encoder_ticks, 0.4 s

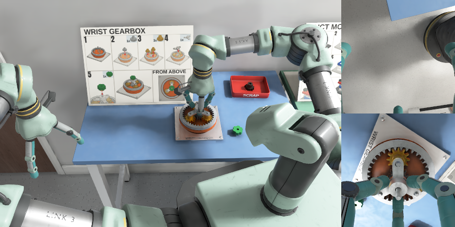R joints 112 17 -105 93 -98 96 -120, 493 -40 89, 0 1 -100, 95 -30 -1, 31, tips 0 -23 146, 20 12 146, -21 12 146. L joints -15 124 18 101 -89 101 -102, 399 446 177, 0 0 -100, 0 -100 0, 142, tips 0 82 147, 71 -41 147, -71 -41 147. Torso joints 256. Camera -145 262 803, 65 -20 -73, -31 -95 -1
3327,2244,851,3108,933,3144,679,31,0,-23,146,20,12,146,-21,12,146,1875,3461,2255,3201,1036,3197,893,142,0,82,147,71,-41,147,-71,-41,147,256

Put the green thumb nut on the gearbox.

3378,2288,861,3152,956,3178,631,43,0,-29,146,25,15,146,-26,15,146,1876,3461,2255,3202,1036,3197,894,142,0,82,147,71,-41,147,-71,-41,147,256
